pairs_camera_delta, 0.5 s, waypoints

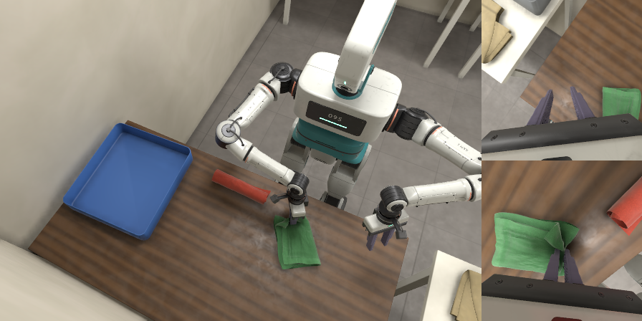R 211 239 1404, 4 61 79, -9 -79 61, 12. L 470 287 1196, 10 68 72, -96 27 -12, 45. Base. Camera 1371, -2 -48 -87

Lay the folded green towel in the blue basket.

R: position x=+0 y=-1 z=-3 rotation rx=+1.0 ry=+0.0 rz=+0.0 grip=-6 | L: position x=+0 y=+0 z=+0 | base forward=+0 left=+0 turn_left=+0.0
